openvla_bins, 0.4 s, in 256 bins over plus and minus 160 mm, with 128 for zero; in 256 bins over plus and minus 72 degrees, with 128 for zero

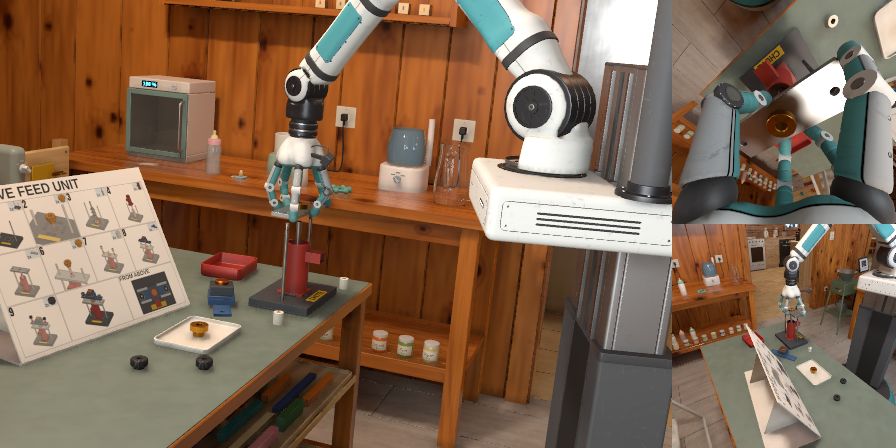R -81 -35 1787, -8 97 22, -93 -15 32, 55, tips 0 -37 146, 89 -29 145, 19 29 146, -19 29 146, -95 -31 143. Camera 565, 8 -97 -22

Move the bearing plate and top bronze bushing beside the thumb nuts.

107 127 78 127 142 131 65 128 128 128 128 128 128 128 128 128 128 128 128 128 128 128
